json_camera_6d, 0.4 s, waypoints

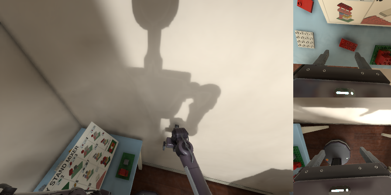R 177 351 688, 0 74 68, 99 7 -8, 110. L -220 589 551, 0 74 67, 23 -66 72, 82. Base. Camera 872, 0 -74 -68
{"right": {"position": [0.177, 0.351, 0.688], "rotation": [0.103, -0.673, 0.733, 0.995, 0.070, -0.076], "gripper": 0.110}, "left": {"position": [-0.220, 0.589, 0.551], "rotation": [-0.973, -0.155, 0.168, 0.229, -0.657, 0.718], "gripper": 0.082}, "base": [0.000, 0.000, 0.000]}

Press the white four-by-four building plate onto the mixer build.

{"right": {"position": [0.177, 0.351, 0.688], "rotation": [0.103, -0.674, 0.732, 0.995, 0.070, -0.075], "gripper": 0.110}, "left": {"position": [-0.260, 0.666, 0.480], "rotation": [-0.968, -0.172, 0.185, 0.253, -0.658, 0.709], "gripper": 0.082}, "base": [0.000, 0.000, 0.000]}
